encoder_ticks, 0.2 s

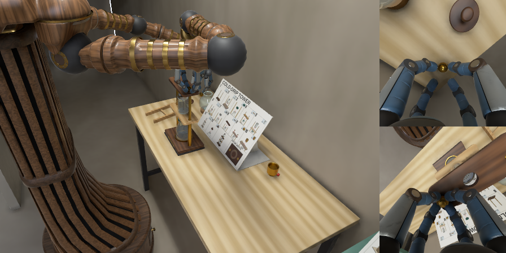R joints 41 94 -91 126 93 -87 77, 526 -95 1075, 0 0 -100, 99 14 0, 20, tips 0 -20 178, 20 0 178, 0 20 178, -20 0 178. L joints 38 73 -104 53 84 -69 18, 823 394 772, 0 0 -100, -100 -1 0, 41, tips 0 30 179, 30 0 179, 0 -30 179, -30 0 179. Torso joints 370. Base. Camera 91 -1104 1642, 32 75 -58, 92 -39 0
2516,3122,1014,3487,3104,1061,2925,20,0,-20,178,20,0,178,0,20,178,-20,0,178,2482,2884,863,2652,3008,1265,2258,41,0,30,179,30,0,179,0,-30,179,-30,0,179,370,0,0,2048

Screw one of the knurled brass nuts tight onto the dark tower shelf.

2516,3129,1009,3486,3106,1072,3195,5,1,-12,174,7,0,171,1,8,171,-9,-1,172,2481,2884,863,2651,3008,1265,2258,41,0,30,179,30,0,179,0,-31,179,-30,0,179,370,0,0,2048
